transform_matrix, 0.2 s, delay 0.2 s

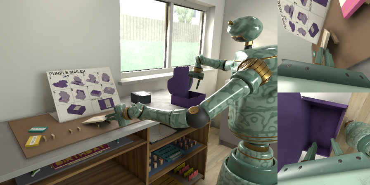R 412 -317 142, 17 0 -99, -99 0 -17, 47. L 771 336 59, 94 -5 -32, -32 2 -95, 8. Base. Camera 221 1167 440, 39 -89 -23, -91 -40 1
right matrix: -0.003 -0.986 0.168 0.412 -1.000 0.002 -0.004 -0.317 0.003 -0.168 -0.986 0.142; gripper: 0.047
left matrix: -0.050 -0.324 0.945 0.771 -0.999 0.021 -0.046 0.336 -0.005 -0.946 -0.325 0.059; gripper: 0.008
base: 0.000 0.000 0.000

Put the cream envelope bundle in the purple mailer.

left matrix: -0.049 -0.327 0.944 0.766 -0.999 0.021 -0.044 0.336 -0.006 -0.945 -0.327 0.071; gripper: 0.000
